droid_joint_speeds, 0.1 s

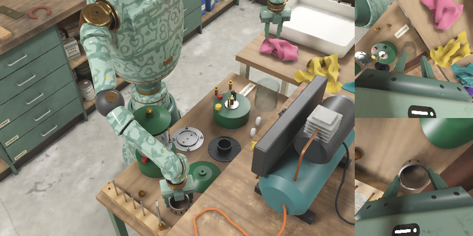R joints 66 39 -89 46 -114 73 -153, 533 -409 35, 0 1 -100, 65 76 0, 71. L joints 118 55 -118 105 128 -93 24, 458 302 309, 1 0 -100, 76 65 1, 36. Torso joints 387. Base. Camera 1049 -919 1209, -48 50 -72, 77 64 -6

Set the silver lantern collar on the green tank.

[0.00, 0.00, 0.00, 0.00, 0.00, 0.00, 0.00, 0.40, 0.00, 0.00, 0.00, 0.00, 0.00, 0.00, 0.00, 0.67, 0.000, 0.000, 0.000, 0.00]
